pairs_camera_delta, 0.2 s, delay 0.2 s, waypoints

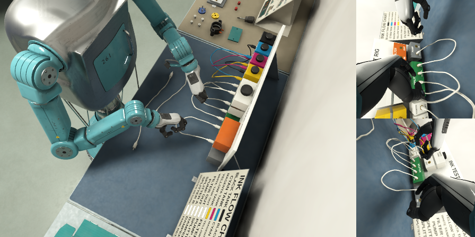R -8 60 1067, 24 67 71, 91 -41 7, 11, tips 17 29 107, 17 66 108, 6 43 74. L 106 -102 1114, 46 29 84, -21 -88 42, 11, tips 18 -29 107, 18 -65 108, 6 -44 74. Base. Camera 1088, 6 -43 -90

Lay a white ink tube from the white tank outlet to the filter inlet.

R: position x=-9 y=-8 z=+5 rotation rx=-0.1 ry=+2.5 rz=+7.7 grip=+1 thumb thumb_x=+0 thumb_y=-1 thumb_z=+0 index index_x=+0 index_y=+0 index_z=+0 middle middle_x=+0 middle_y=+0 middle_z=+0 | L: position x=-1 y=-32 z=+23 rotation rx=-0.7 ry=-5.1 rz=-7.6 grip=+1 thumb thumb_x=+0 thumb_y=+0 thumb_z=+0 index index_x=+0 index_y=+0 index_z=-1 middle middle_x=+0 middle_y=+0 middle_z=+0 | base forward=-1 left=+1 turn_left=+0.0
